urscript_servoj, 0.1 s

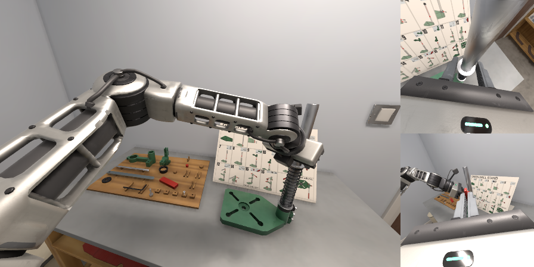R joints 109 99 -88 118 -22 39 -55, 411 -276 369, 60 80 -3, 80 -60 0, 5. L joints 119 11 -107 92 -106 46 62, 543 -95 243, 65 -41 -64, -55 -83 -2, 43. Torso joints 354. Base. Head 22 20. Camera 126 35 448, 87 36 -34, 38 -92 0
servoj([1.8979, 1.7222, -1.5393, 2.0589, -0.3894, 0.6734, -0.9672]) # right
rq_move(244) # right
servoj([2.0698, 0.1897, -1.8749, 1.6041, -1.8520, 0.8092, 1.0809]) # left
rq_move(156) # left
set_torso([0.354])
set_base([0.000, 0.000, 0.0000])
set_head([0.3912, 0.3513])

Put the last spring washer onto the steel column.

rq_move(254) # right
rq_move(131) # left
set_base([0.000, 0.000, 0.0004])
